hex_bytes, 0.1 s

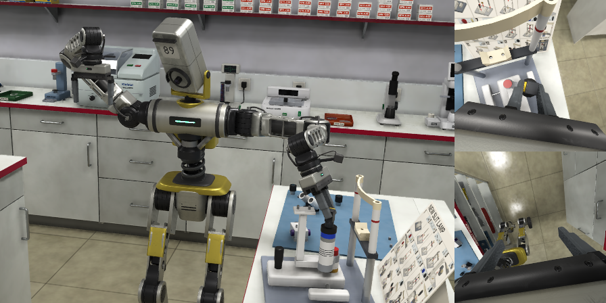R -433 363 1807, 0 100 0, -98 0 18, 110. L 311 583 1435, 42 86 -28, -51 -3 -86, 26. Base. Camera 846, 1 28 96, 100 -4 0

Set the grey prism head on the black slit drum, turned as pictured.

8008008008008008000007F78038188067FB803FFF800800800
